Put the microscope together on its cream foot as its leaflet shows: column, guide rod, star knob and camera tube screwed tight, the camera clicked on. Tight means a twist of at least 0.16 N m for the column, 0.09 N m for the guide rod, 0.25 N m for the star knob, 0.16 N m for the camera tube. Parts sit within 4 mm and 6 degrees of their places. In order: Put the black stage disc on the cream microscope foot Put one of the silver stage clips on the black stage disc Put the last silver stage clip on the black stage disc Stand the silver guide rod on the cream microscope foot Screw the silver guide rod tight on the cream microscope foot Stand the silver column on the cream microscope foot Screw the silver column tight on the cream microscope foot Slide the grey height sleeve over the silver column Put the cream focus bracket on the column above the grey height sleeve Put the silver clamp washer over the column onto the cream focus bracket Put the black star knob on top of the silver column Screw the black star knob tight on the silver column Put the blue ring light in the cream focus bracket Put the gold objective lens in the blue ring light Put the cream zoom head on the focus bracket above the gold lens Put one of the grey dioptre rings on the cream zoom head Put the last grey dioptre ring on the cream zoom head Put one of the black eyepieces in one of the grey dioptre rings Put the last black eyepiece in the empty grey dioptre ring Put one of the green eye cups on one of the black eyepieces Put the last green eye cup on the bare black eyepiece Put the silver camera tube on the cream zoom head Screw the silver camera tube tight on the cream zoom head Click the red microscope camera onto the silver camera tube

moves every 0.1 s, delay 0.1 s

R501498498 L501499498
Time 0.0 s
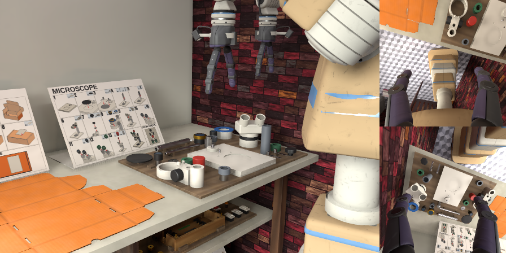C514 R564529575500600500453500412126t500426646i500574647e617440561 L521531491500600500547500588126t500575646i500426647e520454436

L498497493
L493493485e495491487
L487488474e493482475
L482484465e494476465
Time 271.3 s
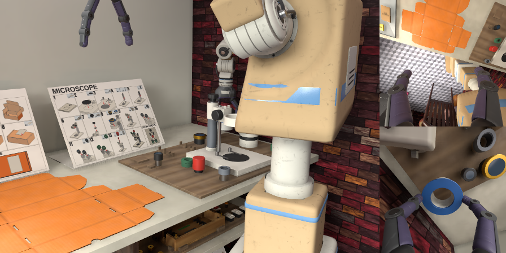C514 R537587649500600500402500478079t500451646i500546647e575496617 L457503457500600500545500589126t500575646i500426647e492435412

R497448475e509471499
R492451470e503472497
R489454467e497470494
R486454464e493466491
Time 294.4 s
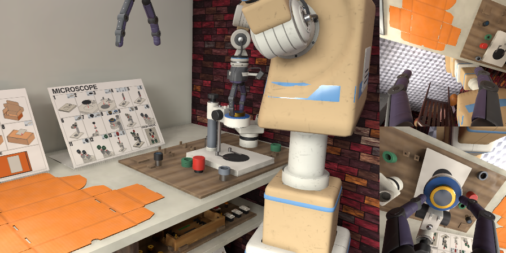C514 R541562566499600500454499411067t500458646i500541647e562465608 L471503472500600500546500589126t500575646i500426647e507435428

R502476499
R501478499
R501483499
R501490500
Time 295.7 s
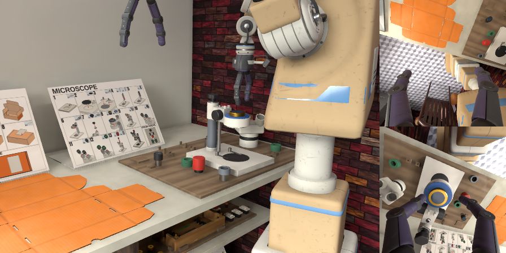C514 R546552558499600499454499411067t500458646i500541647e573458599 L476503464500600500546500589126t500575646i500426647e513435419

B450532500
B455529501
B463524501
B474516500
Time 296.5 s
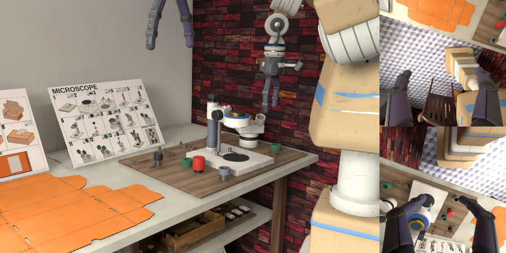C514 R562552531499600500454499411067t500458646i500541647e588458573 L492503436500600500545500589126t500575646i500426647e528435394

hold
hold
hold
hold
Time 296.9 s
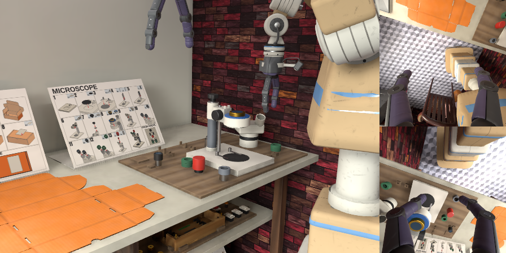C514 R561552531499600500454499411067t500458646i500541647e588458573 L492503436500600500545500589126t500575646i500426647e528435393

hold
hold
hold
R500498510500503500500t500490500i500511500
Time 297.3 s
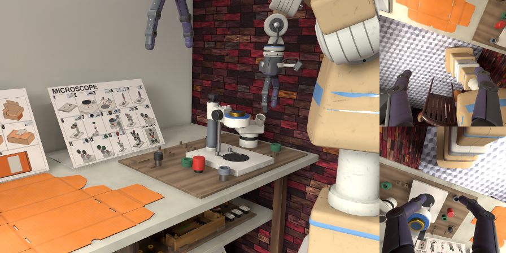C514 R561552531499600500454499411067t500458646i500541647e588458573 L492504437500600500545500589126t500575646i500426647e528435393

R497498522500507500500t500477500i500523500
R494497538500511500500i500524500
R492497549500514500500t500486500
R490496556500517500500t500493500
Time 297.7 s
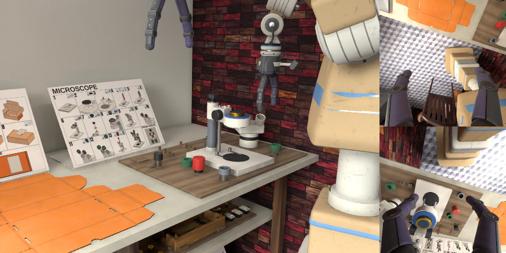C514 R560551539500600499447499415107t500438646i500561647e592460577 L492503437500600500545500589126t500575646i500426647e528435393

R490496557501518500500t500496500
R490496557501517500500t500499500e516505511
R490496558501517500500e512504508
R491496557501517501500t500501500e507504506
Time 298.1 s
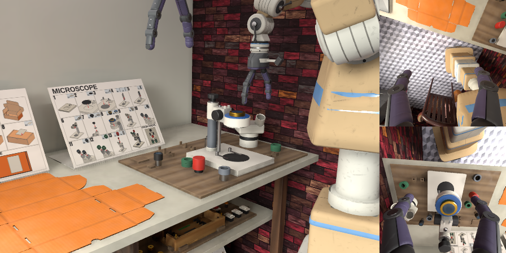C514 R555551562500600499428499430120t500431646i500567647e601463585 L492503437500600500545500589126t500575646i500426647e528435393

R491498558502518501500
R494502557502517500500
R497508556501516500500
R502514554501515500500
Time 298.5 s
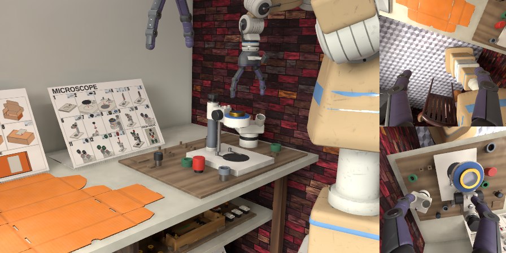C514 R551551586500600499414499449119t500432646i500568647e604466588 L492503437500600500546500589126t500575646i500426647e528435393

R506519553502515501500
R512525549502515500500
R517529545502515500500
R519528536501513500500
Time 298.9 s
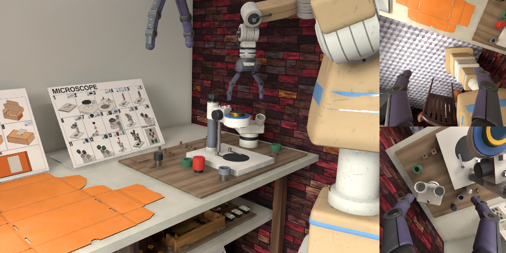C514 R553559608500600499405500469119t500432646i500568647e603473590 L492503437500600500545500589126t500575646i500426647e528435393

R518527528501511501500
R512523517501507501500e502521506
R507517508e500519504
R503509502501501500500
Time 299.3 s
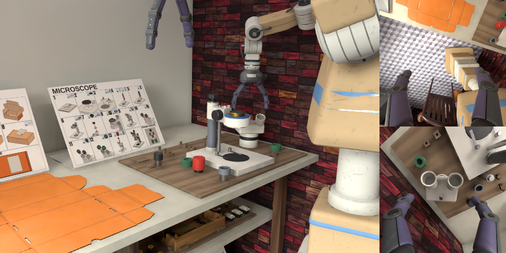C514 R560570620500600499401500484119t500432646i500568647e604481594 L492503437500600500545500589126t500575646i500426647e528435393

R501502499501501500500
hold
hold
hold
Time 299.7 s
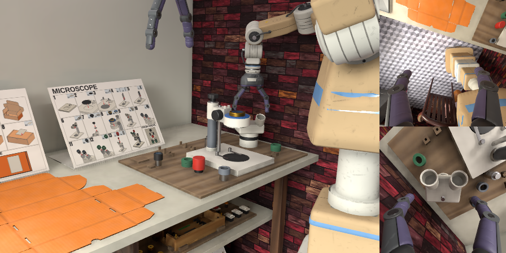C514 R560573621500600500401500485119t500432646i500568647e604484594 L492503437500600500545500589126t500575646i500426647e528435393

hold
hold
R500498498
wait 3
R501505498
R500513498
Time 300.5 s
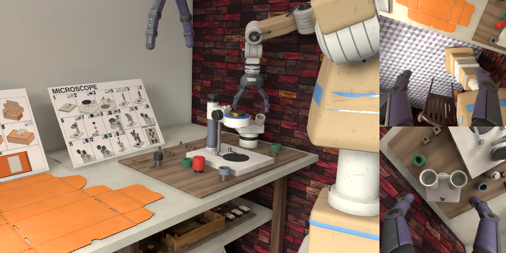C514 R560573621500600500401500485119t500432646i500568647e604484594 L492503437500600500545500589126t500575646i500426647e528435393

R500519499
R500520499
R501520499
R501520498
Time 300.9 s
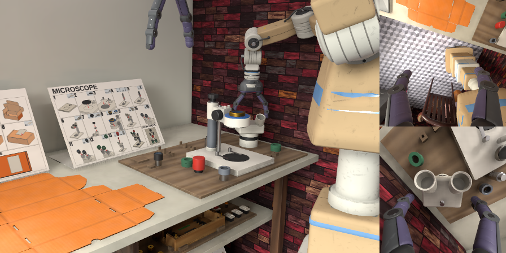C514 R560580621500600500401500485119t500432646i500568647e603488594 L492503437500600500545500589126t500575646i500426647e528435393

R501517498
R501513498
R501506499
hold
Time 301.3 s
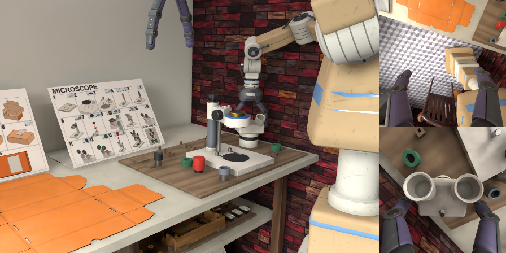C514 R560588621500600500401500485119t500432646i500568647e602493594 L492503437500600500545500589126t500575646i500426647e528435393

hold
R501498498
Rt500505500i500496500
hold
Ri500496500
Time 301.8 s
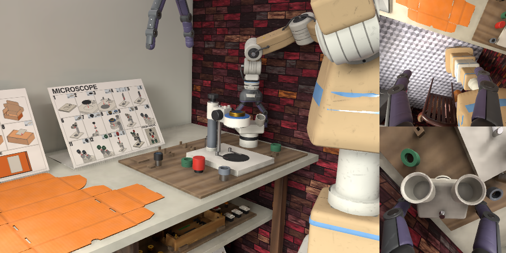C514 R560589621500600500401500485114t500435646i500565647e602494594 L492503437500600500545500589126t500575646i500426647e528435393

Rt500502500i500496500
Ri500496500
Rt500502500i500496500
Rt500503500i500496500
Rt500503500i500496500
Rt500503500i500501500
Rt500505501i500490501
Rt500520501i500467499
Rt500534499i500448493
Rt500537497i500445490
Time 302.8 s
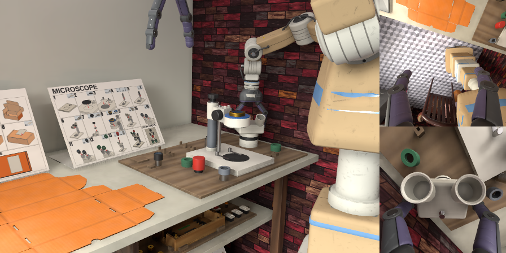C514 R560589621500600500401500485098t500442647i500556647e602494594 L492503437500600500545500589126t500575646i500426647e528435393

Rt500539496i500444488
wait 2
R500496498
R500489498
R499479497
R496465493
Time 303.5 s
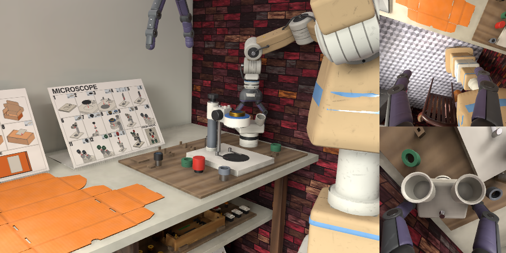C514 R560587621500600500401500485097t500443647i500556647e602493594 L492503437500600500545500589126t500575646i500426647e528435393

R493452488
R489446484
R486445482
R486446481
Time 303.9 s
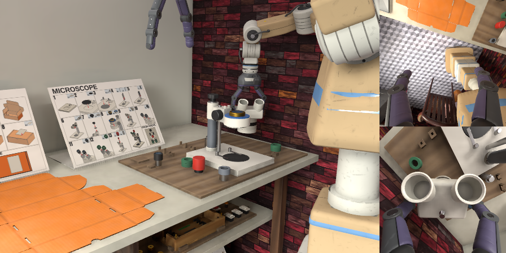C514 R556570617500600500401500485097t500443647i500556647e603484594 L492503437500600500545500589126t500575646i500426647e528435393

R486447480500499500500e487470486
R486448477500498500500e487465482
R487450474500496500500e488463479
R489453468500492500500e492467480
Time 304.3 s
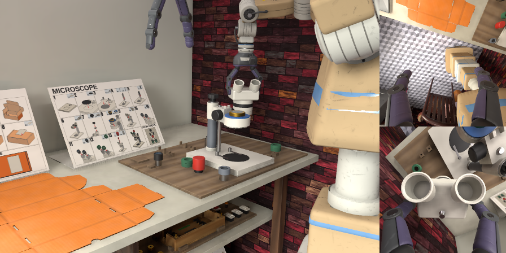C514 R550550609500600500401500483097t500443647i500556647e601472589 L492503437500600500545500589126t500575646i500426647e528435393

R491458463500488500500e494469480
R493465457500483499500e496472480
R495470453500480499500e498474481
R496475451500479500500e499477482
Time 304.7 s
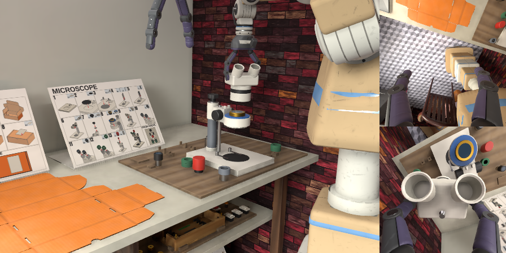C514 R547536594500600501406500465097t500443647i500556647e600459582 L492503437500600500545500589126t500575646i500426647e528435393

R496481453500480500500e497482483
R494490455499482500500e492489486
R492499458499485499500e487496489
R491508465499489500500e485502492
